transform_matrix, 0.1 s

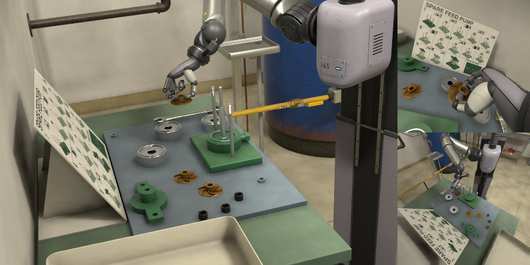R 484 -206 160, 29 37 -88, 78 -63 -1, 9, tips 15 24 90, 15 53 91, 6 38 53, -8 36 47. Base. Camera 1228 890 658, -53 -74 -41, -79 61 -8
matrix: 0.560 0.775 0.293 0.484 0.682 -0.632 0.368 -0.206 0.470 -0.006 -0.882 0.160; gripper: 0.009; thumb: 0.015 0.024 0.090; index: 0.015 0.053 0.091; middle: 0.006 0.038 0.053; ring: -0.008 0.036 0.047
base: 0.000 0.000 0.000

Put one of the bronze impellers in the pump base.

matrix: 0.698 0.613 0.370 0.457 0.542 -0.790 0.286 -0.168 0.467 0.001 -0.884 0.199; gripper: 0.000; thumb: 0.015 0.030 0.087; index: 0.016 0.046 0.088; ring: -0.008 0.035 0.048
